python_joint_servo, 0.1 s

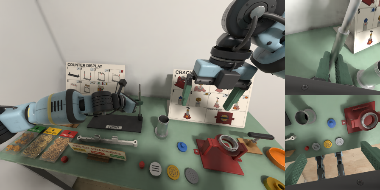R joints 131 30 -70 99 -75 113 -106, 471 -131 294, 0 0 -100, 0 -100 0, 110. L joints 106 47 -83 113 -139 42 47, 613 99 150, 70 -51 -50, -59 -81 0, 13. Torso joints 375. Base. Camera 212 15 493, 80 13 -59, 17 -99 0
right.servo_j([2.281, 0.517, -1.228, 1.722, -1.315, 1.972, -1.854])
right.gripper.move(0.110)
left.servo_j([1.855, 0.812, -1.449, 1.972, -2.429, 0.732, 0.828])
left.gripper.move(0.013)
torso.move(0.375)
base.move(0.000, 0.000, 0.000)

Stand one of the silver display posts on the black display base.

right.servo_j([2.281, 0.517, -1.229, 1.721, -1.315, 1.972, -1.855])
left.servo_j([1.830, 0.810, -1.448, 1.963, -2.459, 0.721, 0.830])
left.gripper.move(0.000)
